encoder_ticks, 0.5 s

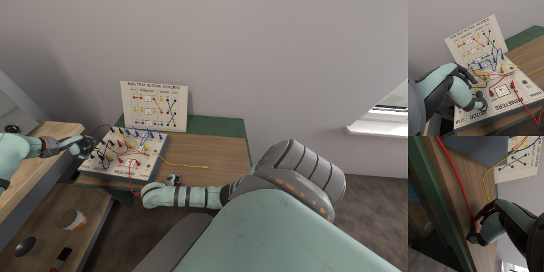R joints 12 7 -39 90 25 -145 123, 333 -193 13, -34 -39 -86, 74 -67 1, 7, tips 14 26 91, 15 55 92, 5 36 63. L joints 64 22 -40 60 98 -75 17, 583 4 239, -26 -27 -93, -72 69 0, 11, tips 14 -22 90, 14 -57 92, 6 -36 62. Torso joints 297. Base. Head -46 46. Camera 85 -58 698, 43 -50 -75, -72 -69 5
2186,2133,1600,3072,2328,398,3446,7,14,26,91,15,55,92,5,36,63,2778,2304,1597,2735,3166,1198,2241,11,14,-22,90,14,-57,92,6,-36,62,297,0,0,2048,1520,2571

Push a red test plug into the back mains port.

2185,2133,1598,3068,2330,402,3447,8,14,23,91,16,49,92,5,37,63,2778,2305,1597,2737,3166,1198,2242,11,14,-22,90,14,-56,91,6,-37,63,296,0,0,2048,1521,2570
